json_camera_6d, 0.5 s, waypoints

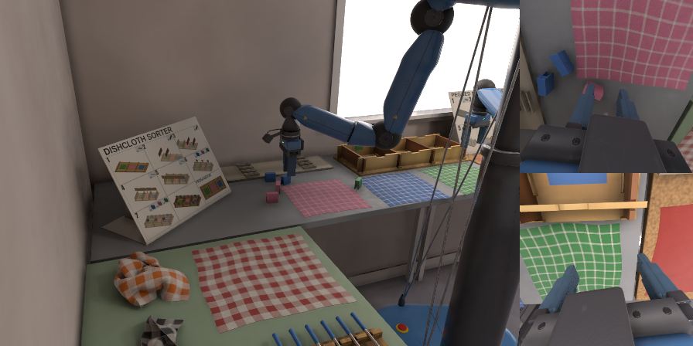R 880 -125 1675, -1 92 38, 88 -17 43, 93. L 105 -9 1441, 0 92 38, 23 37 -90, 36. Base. Camera 629, 0 -93 -38
{"right": {"position": [0.880, -0.125, 1.675], "rotation": [-0.466, -0.341, 0.816, 0.885, -0.175, 0.433], "gripper": 0.093}, "left": {"position": [0.105, -0.009, 1.441], "rotation": [0.972, -0.092, 0.214, 0.233, 0.369, -0.900], "gripper": 0.036}, "base": [0.000, 0.000, 0.000]}

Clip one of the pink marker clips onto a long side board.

{"right": {"position": [0.880, -0.126, 1.674], "rotation": [-0.466, -0.341, 0.816, 0.885, -0.175, 0.432], "gripper": 0.093}, "left": {"position": [0.049, 0.029, 1.385], "rotation": [0.973, -0.087, 0.214, 0.231, 0.365, -0.902], "gripper": 0.036}, "base": [0.000, 0.001, 0.000]}
